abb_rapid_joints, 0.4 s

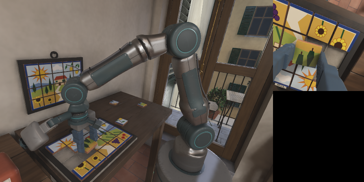R joints -43 18 107 -3 57 43, 395 325 913, 0 -5 -100, -3 100 -5, 54. Torso joints 46. Base. Camera 27 610 1332, 44 -83 -35, -86 -50 10
MoveAbsJ [-42.8,18.3,106.8,-2.7,56.8,42.7], vmax, fine, tool0;
g_MoveTo 54.2;
Set_torso [46.2];
Set_base [0.0,0.0,0.0];

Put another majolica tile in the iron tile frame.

MoveAbsJ [-44.2,19.6,105.4,-2.6,57.1,48.1], vmax, fine, tool0;
g_MoveTo 49.4;
Set_base [0.2,0.1,0.0];
